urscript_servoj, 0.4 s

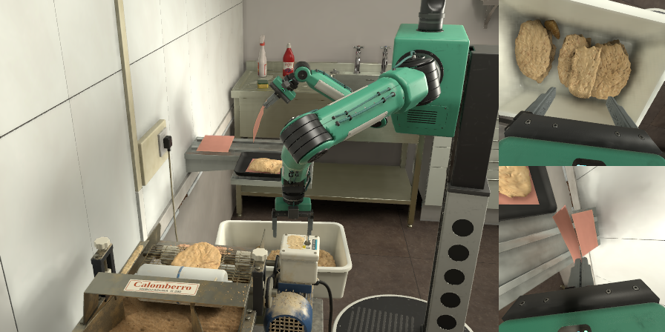R joints 22 31 -9 109 30 -78 100, 673 -337 1079, 70 10 -71, 70 10 71, 1. L joints 73 54 -123 115 -124 54 1, 403 283 840, 1 0 -100, -96 -27 0, 100. Torso joints 796. Base. Camera 79 1673 1680, 29 -87 -39, -95 -31 -1
servoj([0.3810, 0.5420, -0.1492, 1.8945, 0.5250, -1.3586, 1.7463]) # right
rq_move(253) # right
servoj([1.2825, 0.9417, -2.1503, 2.0021, -2.1696, 0.9458, 0.0162]) # left
rq_move(23) # left
set_torso([0.796])
set_base([0.000, 0.000, 0.0000])

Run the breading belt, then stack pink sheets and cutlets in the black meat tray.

servoj([0.3794, 0.5418, -0.1486, 1.8942, 0.5245, -1.3552, 1.7456]) # right
rq_move(255) # right
servoj([1.2827, 0.9414, -2.1500, 2.0022, -2.1695, 0.9463, 0.0171]) # left
set_base([0.000, 0.000, -0.0001])
